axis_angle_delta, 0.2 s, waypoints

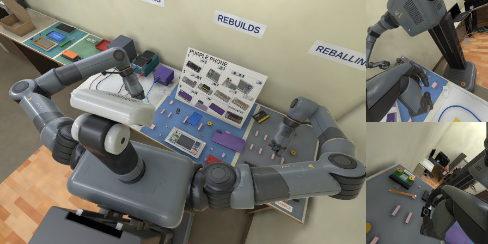R 401 -480 85, 0 -1 -100, -95 31 0, 10, tips 17 27 108, 25 64 109, 6 45 65, -13 42 58. L 428 222 145, -1 0 -100, 60 80 -1, 4, tips 17 -32 108, 25 -60 109, 6 -44 75, -13 -40 66. Base. Camera -36 -150 843, 51 14 -85, 28 -96 1

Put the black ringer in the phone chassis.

right position: -0.8 5.7 0.4; rotation: 0.03 0.03 -1.00 16.0; gripper: 0.0; thumb: 0.0 0.4 -0.1; index: 0.0 -0.3 -0.1; middle: 0.0 0.0 0.0; ring: 0.0 -0.1 0.0
left position: 0.0 0.0 0.0; gripper: 0.4; thumb: 0.0 0.0 0.0; index: 0.1 0.0 0.0; middle: 0.0 0.0 0.0; ring: 0.0 0.0 -0.1
base: 0.0 0.0 0.0
